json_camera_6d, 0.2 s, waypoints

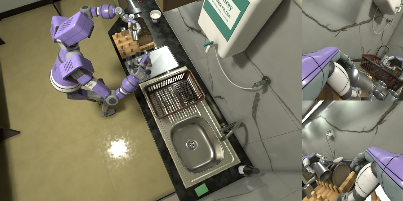R -81 -362 1457, -38 -52 77, 80 -60 -1, 69, tips 14 5 124, 24 88 125, 6 89 126, -10 41 66. L -138 -571 1539, 15 97 17, -97 12 21, 40, tips 15 -18 124, 24 -73 126, 6 -72 125, -10 -43 55. Base. Camera 2293, -2 -35 -94
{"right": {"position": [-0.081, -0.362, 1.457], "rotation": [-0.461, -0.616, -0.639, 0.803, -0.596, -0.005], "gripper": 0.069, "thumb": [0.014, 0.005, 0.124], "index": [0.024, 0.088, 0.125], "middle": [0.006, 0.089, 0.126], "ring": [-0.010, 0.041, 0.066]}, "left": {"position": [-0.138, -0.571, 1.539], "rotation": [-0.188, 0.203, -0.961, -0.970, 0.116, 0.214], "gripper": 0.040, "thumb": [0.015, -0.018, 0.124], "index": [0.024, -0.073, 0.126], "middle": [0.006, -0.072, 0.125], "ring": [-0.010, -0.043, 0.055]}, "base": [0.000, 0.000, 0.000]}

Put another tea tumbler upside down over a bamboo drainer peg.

{"right": {"position": [-0.072, -0.340, 1.469], "rotation": [-0.557, -0.636, -0.533, 0.743, -0.669, 0.022], "gripper": 0.069, "thumb": [0.014, 0.005, 0.124], "index": [0.024, 0.089, 0.125], "middle": [0.006, 0.089, 0.126], "ring": [-0.010, 0.041, 0.066]}, "left": {"position": [-0.154, -0.578, 1.552], "rotation": [-0.245, 0.329, -0.912, -0.964, 0.018, 0.266], "gripper": 0.026, "thumb": [0.016, -0.032, 0.121], "index": [0.023, -0.065, 0.124], "middle": [0.006, -0.066, 0.124], "ring": [-0.010, -0.043, 0.055]}, "base": [0.000, 0.000, 0.000]}
